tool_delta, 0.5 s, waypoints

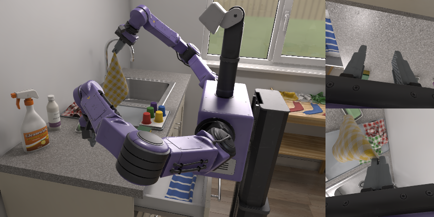R -216 268 1260, -58 80 14, -78 -59 18, 2. L -195 491 781, 6 96 27, -97 -1 23, 50. Base. Camera 1555, 2 41 91, 100 -4 0

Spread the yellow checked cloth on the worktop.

R567480482505500500504 L485514502500463500500 B500500500
